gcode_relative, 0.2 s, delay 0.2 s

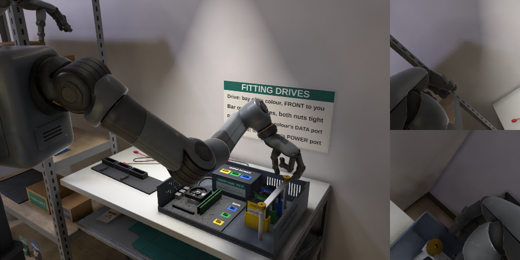R 478 -633 152, 0 0 -100, -20 -98 0, 39, tips 17 21 124, 26 76 124, 6 76 125, -13 42 61. L 484 187 591, 26 0 -97, -95 20 -26, 96, tips 17 13 122, 29 -106 123, 6 -107 125, -18 -107 121. Base. Camera -483 -656 636, 89 30 -34, 31 -95 -3

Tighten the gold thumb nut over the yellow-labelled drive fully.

T1 G91 G1 X-19.8 Y6.8 Z-0.2 A-0.1 B0.0 C8.2 S38.1
M100 (base) 0.2 0.0 0.1
